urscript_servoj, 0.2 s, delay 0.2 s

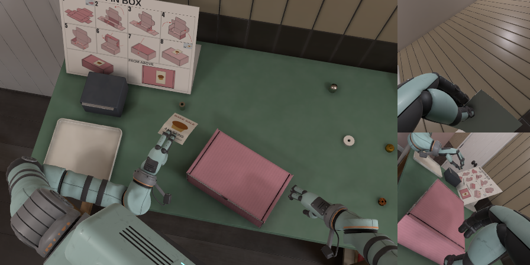R joints 100 65 -133 104 24 28 39, 443 -179 151, 6 25 -97, 23 94 26, 40, tips 13 13 104, 18 65 105, 4 66 106. L joints 11 47 -64 119 -58 -97 136, 396 204 177, 95 12 -27, -27 -3 -96, 0, tips 13 -37 104, 18 -46 105, 3 -47 104. Torso joints 298. Base. Camera 69 -109 1347, 30 21 -93, 57 -82 0
servoj([1.7401, 1.1403, -2.3140, 1.8098, 0.4214, 0.4959, 0.6855]) # right
rq_move(129) # right
set_thumb([0.013, 0.013, 0.104]) # right
set_index([0.018, 0.065, 0.105]) # right
set_middle([0.004, 0.066, 0.106]) # right
servoj([0.1963, 0.8283, -1.1111, 2.0779, -1.0205, -1.7009, 2.3752]) # left
rq_move(255) # left
set_thumb([0.013, -0.037, 0.104]) # left
set_index([0.018, -0.046, 0.105]) # left
set_middle([0.003, -0.047, 0.104]) # left
set_torso([0.298])
set_base([0.000, 0.000, 0.0000])

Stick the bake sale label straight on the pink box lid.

servoj([1.7383, 1.1403, -2.3133, 1.8093, 0.4214, 0.4966, 0.6844]) # right
servoj([0.3154, 0.5954, -1.2310, 1.9823, -1.0542, -1.6815, 2.2410]) # left
rq_move(254) # left
set_thumb([0.013, -0.044, 0.101]) # left
set_index([0.017, -0.040, 0.103]) # left
set_middle([0.004, -0.045, 0.103]) # left
set_base([0.000, 0.000, -0.0003])
